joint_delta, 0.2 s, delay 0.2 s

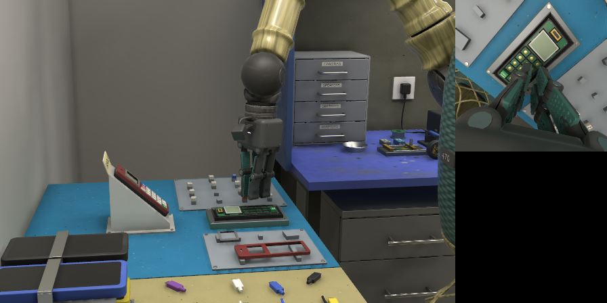R joints 149 11 26 129 -46 -31 27, 563 -75 55, 6 3 -100, 51 -86 0, 11. Torso joints 523. Camera 753 1124 440, -11 -96 -25, -99 11 0

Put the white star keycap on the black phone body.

R527426469508602546694495
